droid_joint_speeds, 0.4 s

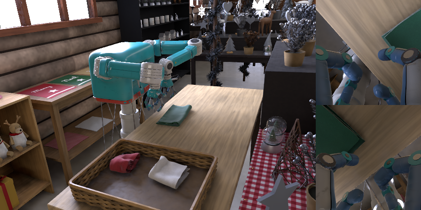R joints 88 39 -89 137 86 -79 -64, 233 -117 883, -9 -8 -99, -100 3 8, 42, tips 0 -27 120, 19 0 91, 0 28 123, -19 0 91. L joints 87 35 -88 136 87 -83 -59, 226 114 883, -7 12 -99, 100 6 -7, 37, tips 0 27 120, 19 0 91, 0 -23 123, -19 0 91. Torso joints 424. Base. Camera 818 -1377 1445, -38 85 -36, 92 38 -7

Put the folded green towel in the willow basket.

[0.05, 0.19, 0.08, 0.01, 0.09, 0.09, 0.72, 0.67, 0.000, 0.000, 0.000, 0.000, 0.000, 0.000, 0.000, 0.000, 0.000, 0.000, 0.000, 0.000, -0.01, 0.80, 0.14, 0.21, 0.19, 0.02, 0.05, 0.71, 0.000, 0.000, 0.000, 0.000, 0.000, 0.000, 0.000, 0.000, 0.000, 0.000, 0.000, 0.000, -0.005, 0.000, 0.000, 0.000]
